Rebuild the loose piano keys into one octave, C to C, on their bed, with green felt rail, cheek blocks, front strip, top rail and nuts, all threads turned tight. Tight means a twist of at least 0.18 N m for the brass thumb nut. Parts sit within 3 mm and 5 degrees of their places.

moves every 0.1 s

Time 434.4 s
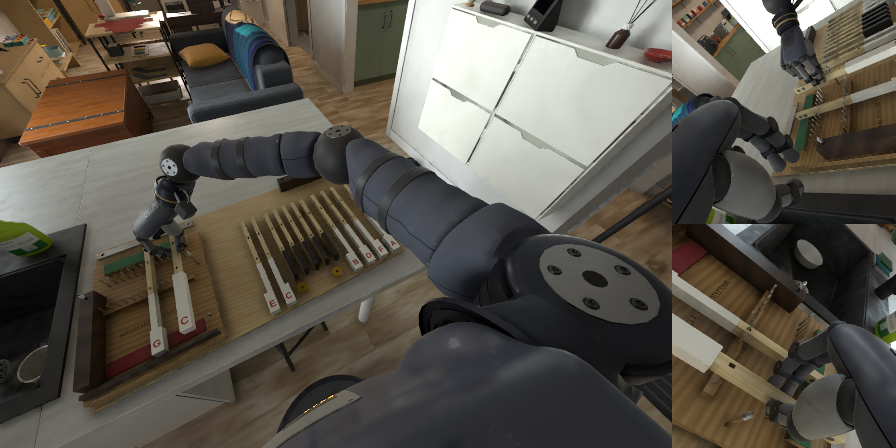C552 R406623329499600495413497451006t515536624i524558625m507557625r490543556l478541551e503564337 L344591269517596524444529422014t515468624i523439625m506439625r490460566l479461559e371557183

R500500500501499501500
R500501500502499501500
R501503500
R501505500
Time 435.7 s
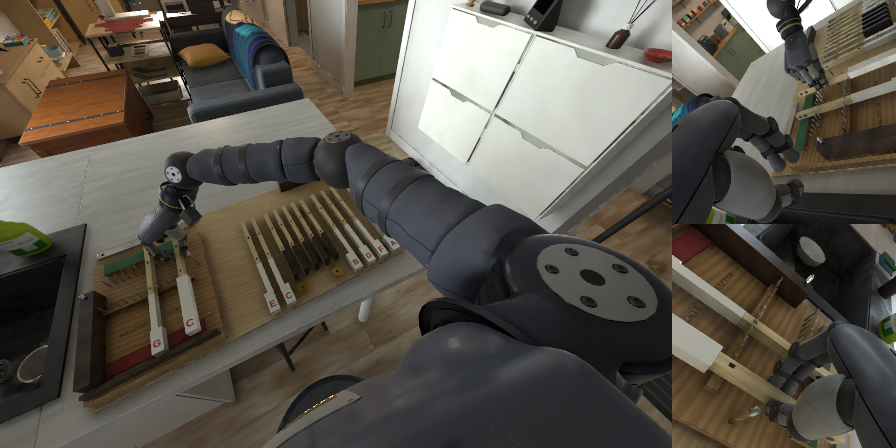C552 R406628329498600497413497451006t515536624i524558625m507557625r490543556l478541551e503566336 L344591269517596524444529422014t515468624i523439625m506439625r490460566l479461559e371557183

R500509500
R500507500e499499499
R500505500e499499499
R500503500t501511497i499496499m499494497
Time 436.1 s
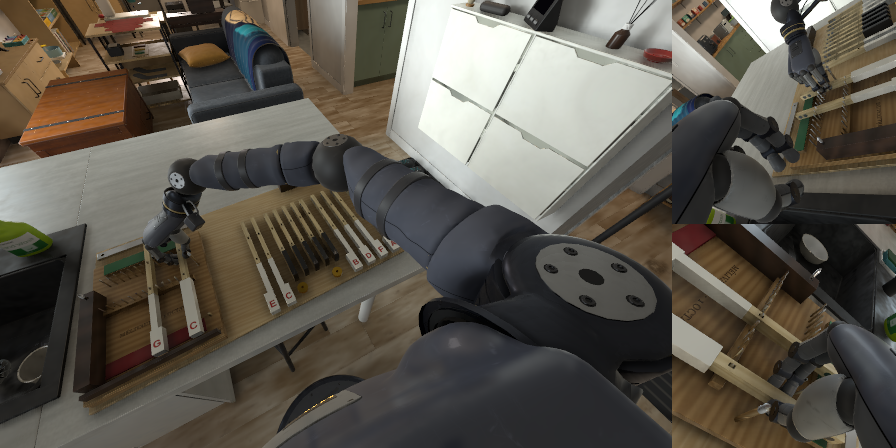C552 R406631329498600497413497450006t515536624i524558625m507557625r490543556l478541551e503567335 L344591269517596524444529422014t515468624i523439625m506439625r490460566l479461559e371557183

R500502500t500504499i500499500m500498499
Rt500499500i500501500m500501500
Rt500498500i500502500m500502500
Rt500498500i500502500m500502500
Ri500502500m500502500
Ri500499500
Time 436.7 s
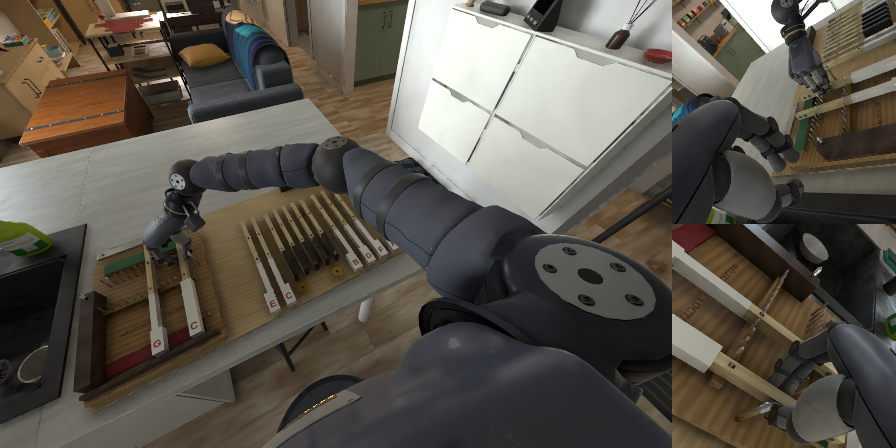C552 R406632329498600497413497451012t515533625i524561625m507560625r490543556l478541551e503568335 L344591269517596524444529422014t515468624i523439625m506439625r490460566l479461559e371557183

Rt500499500i500499500m500502500r500499502l500499501
Ri499500500r500499504l500499503
Ri500501500r501497505l501498506
R501500500m499500500r500499506
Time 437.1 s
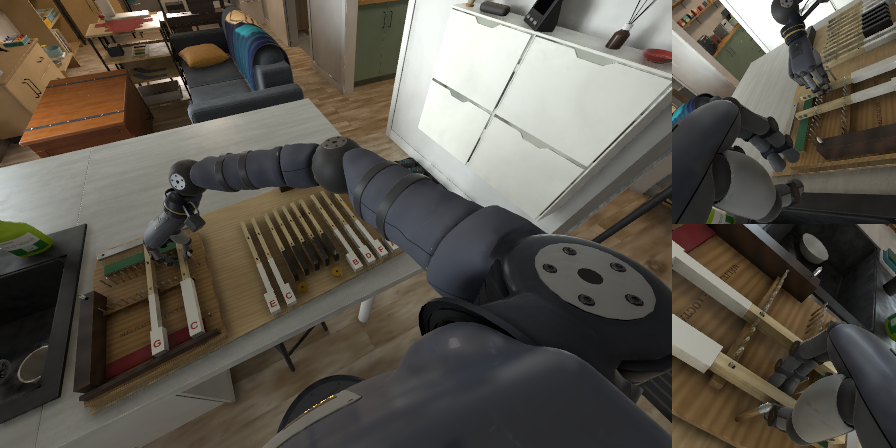C552 R406632329498600497413497450014t515532625i524560625m507562625r490540561l478539555e503568335 L344591269517596524444529422014t515468624i523439625m506439625r490460566l479461559e371557183

hold
Rr500501503l500500503
R500499500r500500502l500500502
R500496500i500501500r500500502
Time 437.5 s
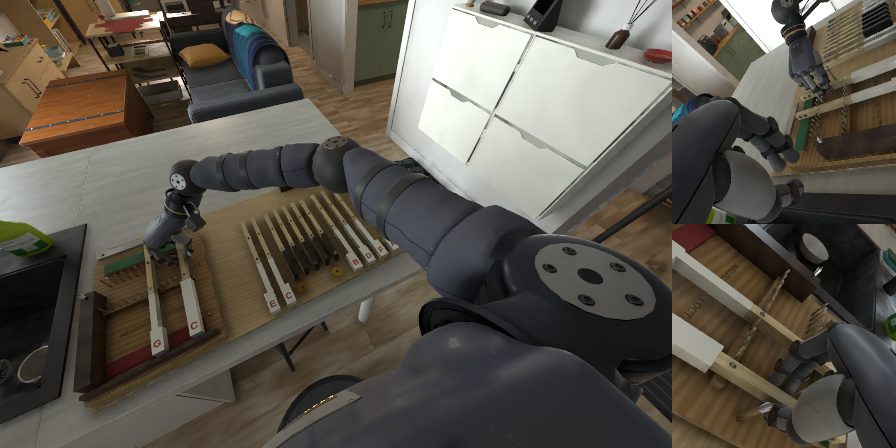C552 R406632329498600497413497451014t515532625i524561625m506562625r490540565l478539559e503568335 L344591269517596524444529422014t515468624i523439625m506439625r490460566l479461559e371557183

R500491500l500500501
R500483500
R501476500
R505473501
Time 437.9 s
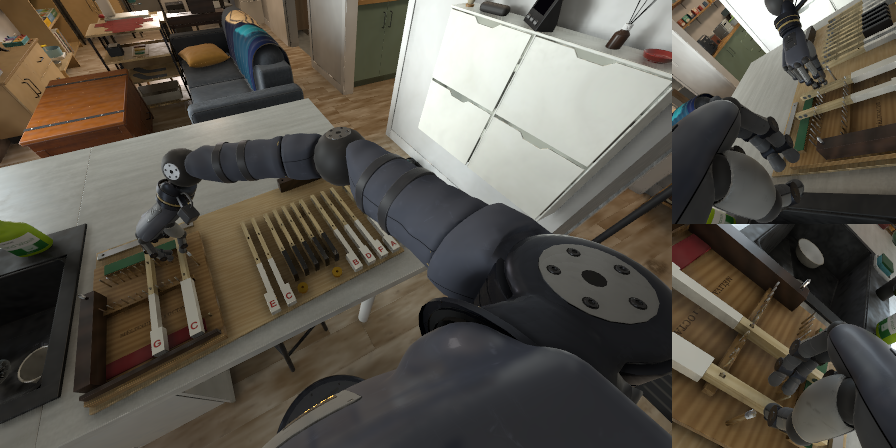C552 R406624329498600497413497450014t515532625i524561625m506562625r490541566l478539559e504564337 L344591269517596524444529422014t515468624i523439625m506439625r490460566l479461559e371557183

R511474502l501500500
R522481504500500500500e523485514
R533490507e534488517
R546501510500501500500e545494519
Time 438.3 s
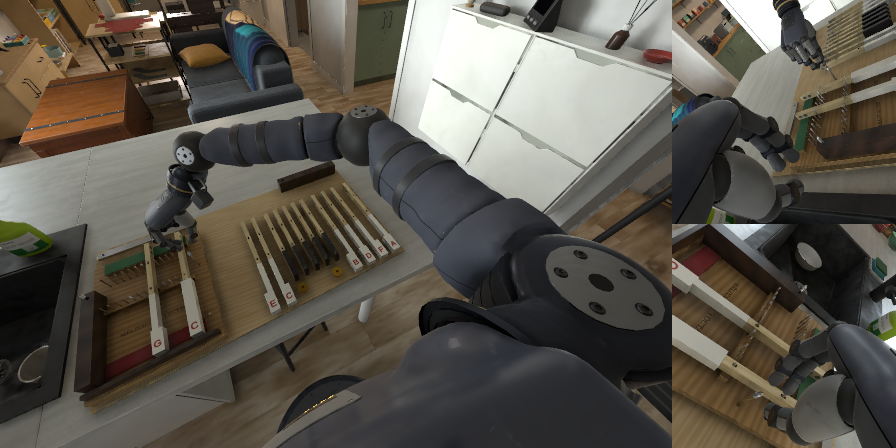C552 R417617331497600498413497451014t515532625i524561625m506562625r490541566l479539559e513558342 L344591269517596524444530422014t515468624i523439625m506439625r490460566l479461559e371557183

R554509512
R556514512500501500500
R553515511
R544519509500500500500e541505504
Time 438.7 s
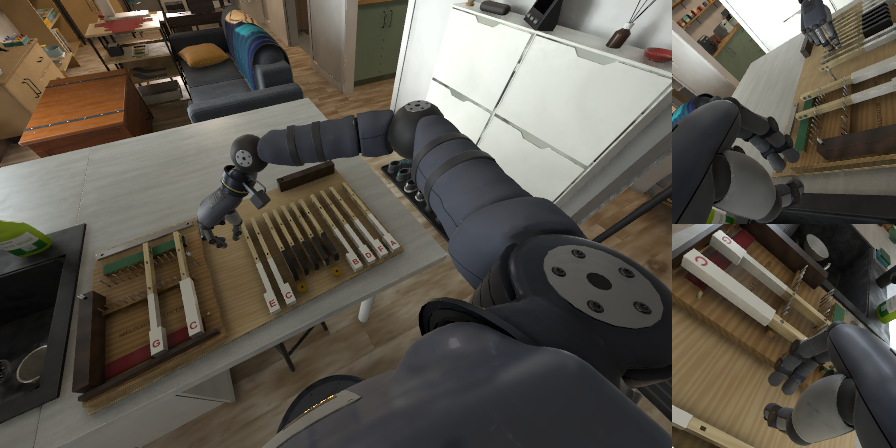C552 R439622336497600498412496452014t515532625i524561625m506562625r490541566l479539559e536560348 L344591269517596524444529422014t515468624i523439625m506439625r490460566l479461559e371557183

R532522507
R519523503500500500500
R509522502
R503516501
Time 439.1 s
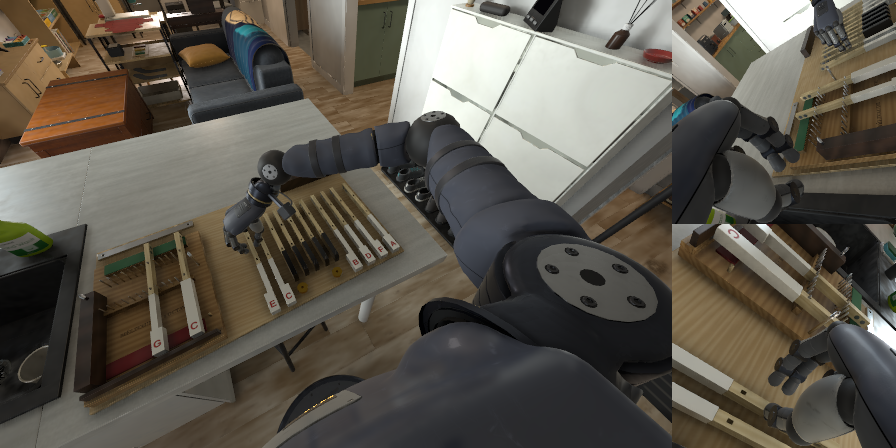C552 R447632337497600498412496452014t515532625i524561625m506562625r490541566l479539559e544564348 L344592269517596524444529422014t515468624i523439625m506439625r490460566l479461559e371557183

R500510500
R500505500
hold
R500500500
hold
R500500500
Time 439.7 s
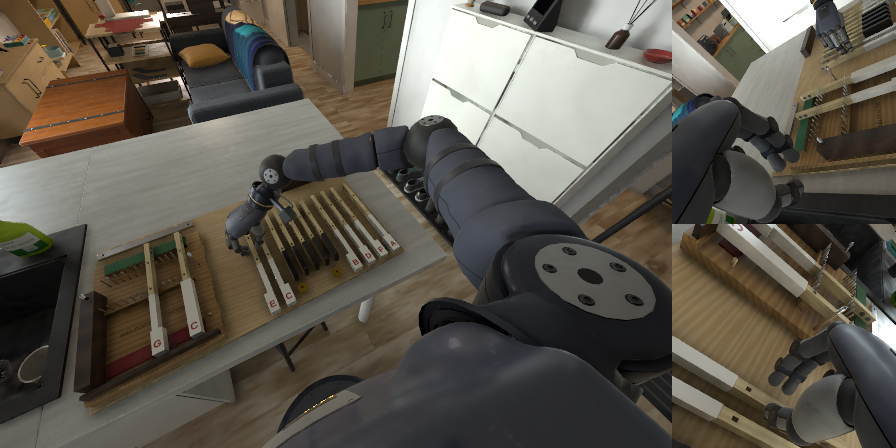C552 R447634337497600498412496452014t515532625i524561625m506562625r490541566l479539559e544566347 L344592269517596524444529422014t515468624i523439625m506439625r490460566l479461559e371557183

R500503500
R500506500
R500508500
R500508500
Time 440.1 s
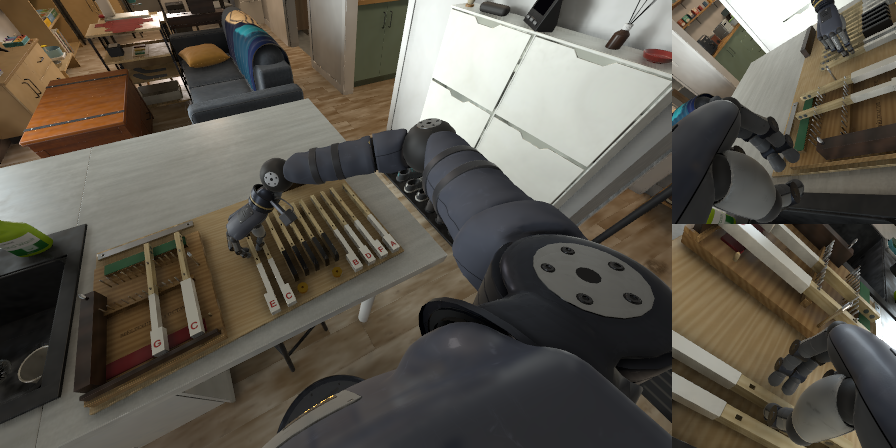C552 R447637337497600498412496452014t515532625i524561625m506562625r490541566l479539559e544567347 L344592269517596524444529422014t515468624i523439625m506439625r490460566l479461559e371557183

R500507500
R500505500
hold
hold
Rt500505500i500497500m500496500
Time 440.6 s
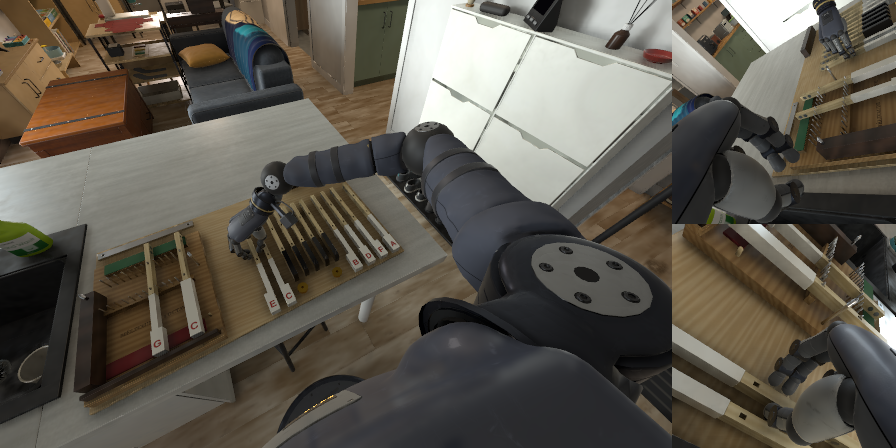C552 R447639337497600498412496452014t515532625i524561625m506562625r490541566l479539559e543568347 L344592269517596524444529422014t515468624i523439625m506439625r490460566l479461559e371557183

Rt500506500i500496500m500495500
Rt500506500m500495500
Rt500500499i500496500m500499499
Rt500507497i499498499m500497498
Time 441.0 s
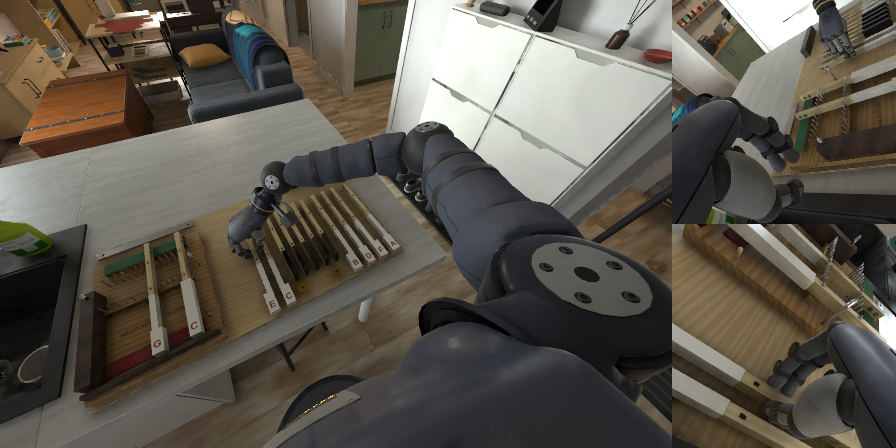C552 R447639337497600498412496452009t515535625i524558626m506558626r490541566l479539559e543568347 L344592269517596524444529422014t515468624i523439625m506439625r490460566l479461559e371557183

Rt501512496i499496498m500495497r500500498l500500498
Rt502517495i499495498m500493497r500500497
Ri499494498r500500497l501500497
Rr500500497
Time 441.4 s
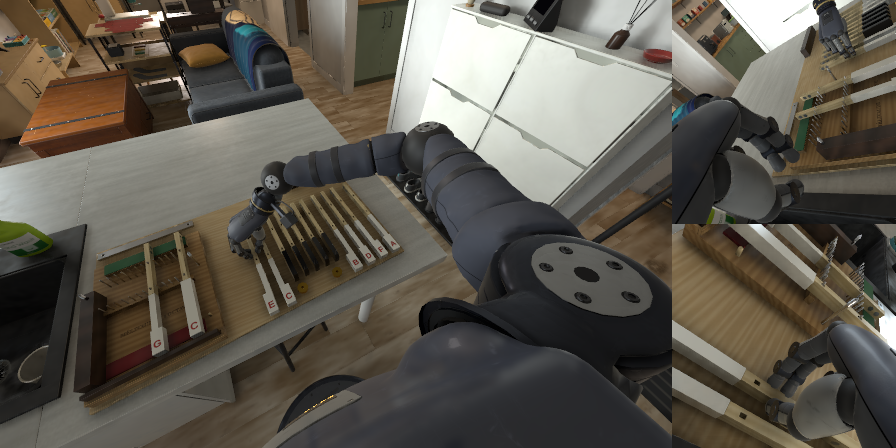C552 R447639337497600498412496452007t515537624i524559625m507558625r490541563l479539557e543568347 L344592269517596524444529422014t515468624i523439625m506439625r490460566l479461559e371557183

Rt501514495r500500497l501501497
Rm499492497r500500497
R500499500
R500496500r500501497l500500498
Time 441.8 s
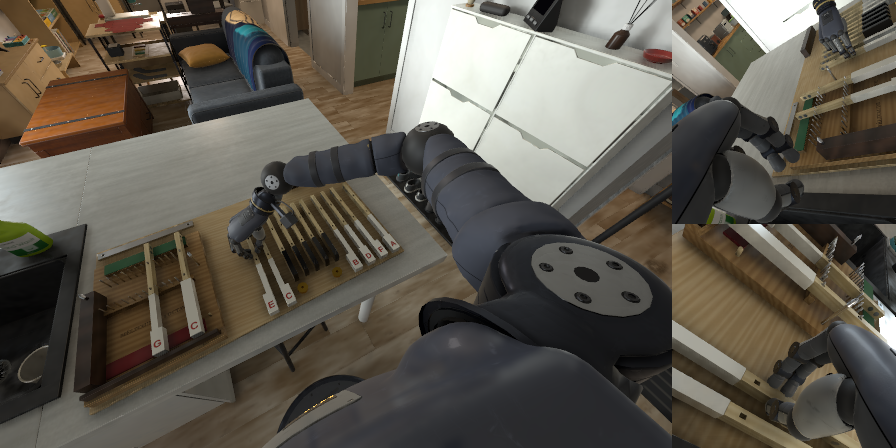C552 R447639337497600498412496452006t515537624i524559625m506558626r490540560l479540554e543568347 L344592269517596524444529422014t515468624i523439625m506439625r490460566l479461559e371557183

R501491500
R501483500
R500476499r500501498l500501499e502485503
R496470498e499482503
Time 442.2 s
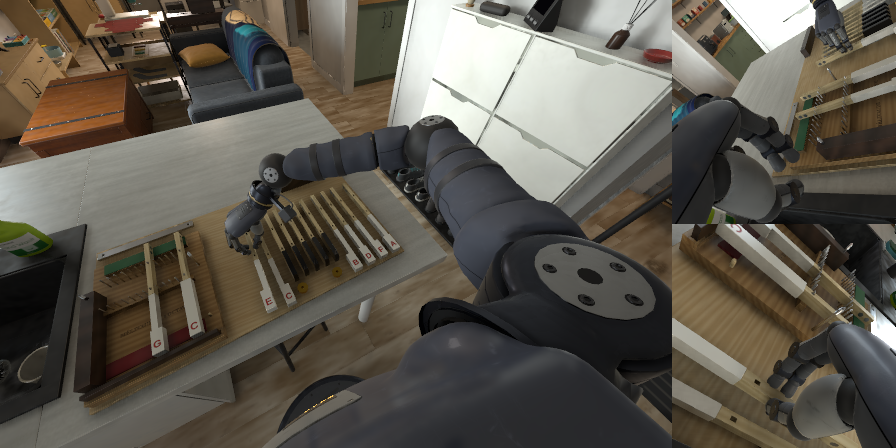C552 R447632337497600498412496452006t515537624i524559625m506558626r490542557l479540552e544564348 L344591269517596524444529422014t515468624i523439625m506439625r490460566l479461559e371557183

R490468495e494483502
R479471491r499501499l500501499e483485501
R469476486e471486500
R458480481
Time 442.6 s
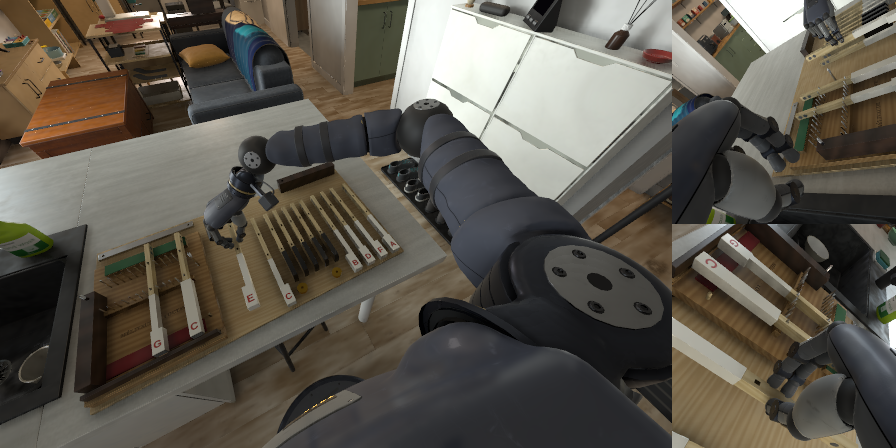C552 R438620334497600498412496452006t515537624i524559625m506558626r490543556l478541551e537558348 L344591269517596524444529422014t515468624i523439625m506439625r490460566l479461559e371557183

R450483476
R446485474500499500500
R446486474e444494483
R445485475e447492479
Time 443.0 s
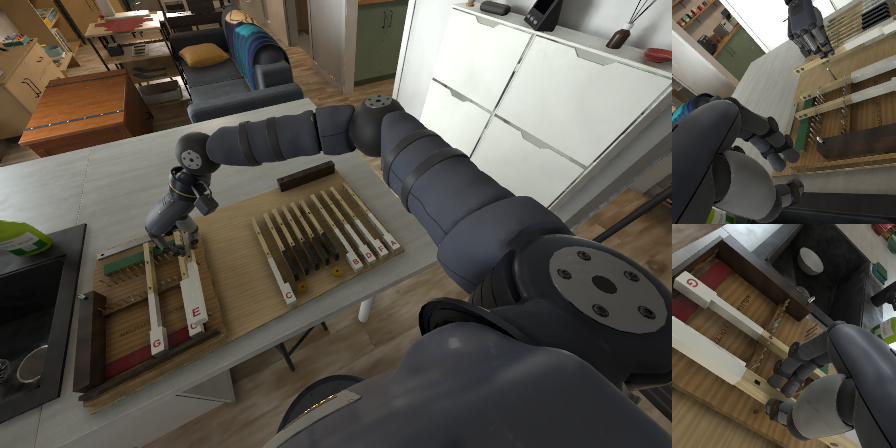C552 R416613323497600498413497451006t515537624i524559625m506558626r490543556l478542551e516556343 L344591269517596524444529422014t515468624i523439625m506439625r490460566l479461559e371557183

R446486475e448493475
R448488475e449497470 Le500499499
R450489477e453499467
R460498481501500501500e462503469
